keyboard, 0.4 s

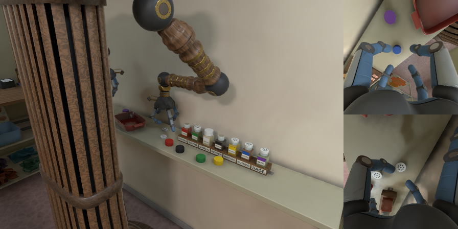R -39 617 1340, 1 100 0, 93 -1 36, 48, tips 0 -34 163, 145 0 158, 0 34 163, -146 0 157. L -443 496 1570, 1 100 0, 77 0 -64, 75, tips 0 47 179, 47 0 179, 0 -47 179, -47 0 179. Base. Camera 1531, 0 39 92, 100 -1 0

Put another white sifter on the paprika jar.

R> f23 w1
